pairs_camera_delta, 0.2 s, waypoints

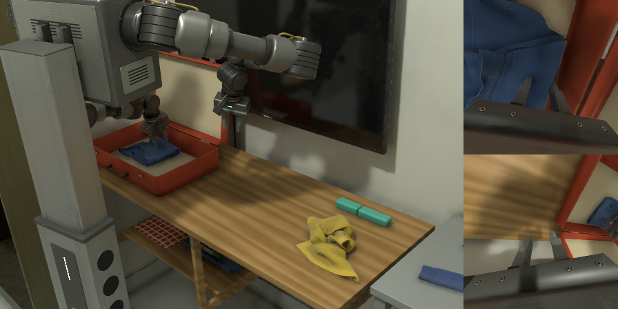R 1 -94 1823, 0 70 72, -95 -22 21, 35. L -286 -49 2229, 17 74 65, 69 -56 46, 36. Base. Camera 1727, -7 -89 -44

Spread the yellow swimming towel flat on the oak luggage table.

R: position x=+0 y=+0 z=+0 | L: position x=-3 y=-19 z=-11 rotation rx=-0.1 ry=+0.0 rz=+0.1 | base forward=+0 left=+0 turn_left=+0.0
